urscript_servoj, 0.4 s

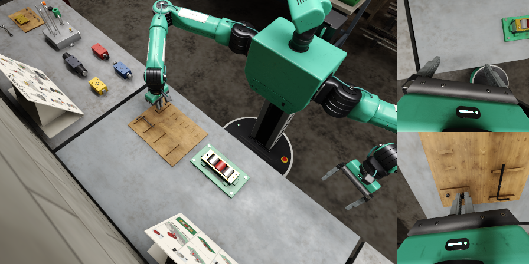R joints 91 74 -98 117 -93 83 -50, 485 -389 39, 1 0 -100, 100 7 1, 9. L joints 99 113 -79 140 -83 75 11, 359 438 196, 49 -15 -86, -31 -95 -1, 110. Torso joints 599. Base. Camera 917 257 1084, -38 -33 -86, -69 72 2
servoj([1.5852, 1.2862, -1.7076, 2.0462, -1.6282, 1.4522, -0.8747]) # right
rq_move(235) # right
servoj([1.7330, 1.9636, -1.3721, 2.4500, -1.4472, 1.3137, 0.1960]) # left
rq_move(0) # left
set_torso([0.599])
set_base([0.000, 0.000, 0.0000])

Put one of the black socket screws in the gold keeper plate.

servoj([1.6439, 1.2151, -1.6389, 2.0739, -1.5518, 1.5583, -0.9627]) # right
rq_move(255) # right
servoj([1.7327, 1.9632, -1.3726, 2.4492, -1.4475, 1.3134, 0.1955]) # left
